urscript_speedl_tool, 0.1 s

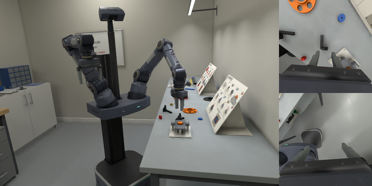R -292 182 1092, 0 100 0, -78 0 -63, 110. L 235 415 1186, 0 100 0, 48 0 -88, 40. Base. Camera 511, -1 25 97, 100 6 0

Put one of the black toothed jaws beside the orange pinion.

speedl(in_tool([0.000, 0.000, 0.000, 0.00, 0.00, 0.00]), a=5) # right
rq_move(0) # right
speedl(in_tool([-0.002, 0.002, 0.117, 0.00, 0.00, 0.00]), a=5) # left
rq_move(161) # left
set_base([0.000, 0.000, 0.00])
